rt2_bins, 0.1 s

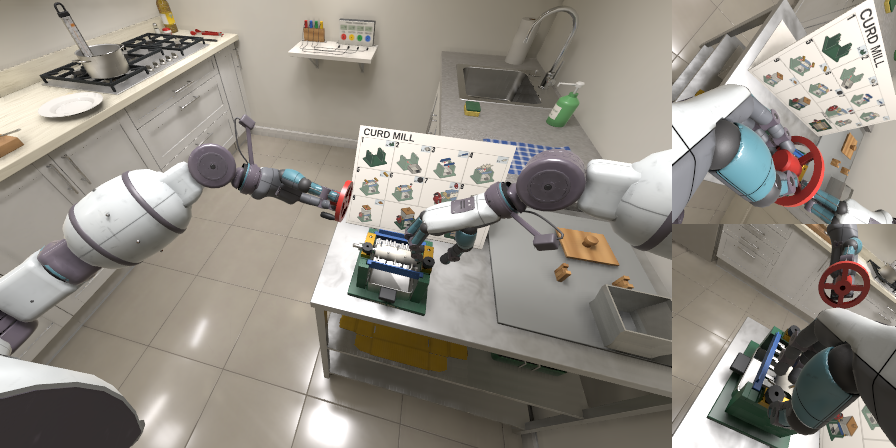R 480 -141 1057, 0 0 -100, 15 99 0, 34, tips 21 31 153, 34 85 154, 9 85 154. L 541 88 1134, -17 -98 -8, -59 4 80, 21, tips 21 -38 153, 34 -81 154, 8 -80 154. Base. Camera 106 12 1545, 65 11 -75, 16 -99 0

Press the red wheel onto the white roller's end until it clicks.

0 128 128 128 128 128 128 182 128 128 128 128 128 128 128 128 128 127 134 111 125 135 130 241 128 128 128 128 128 128 128 128 128 128 128 128
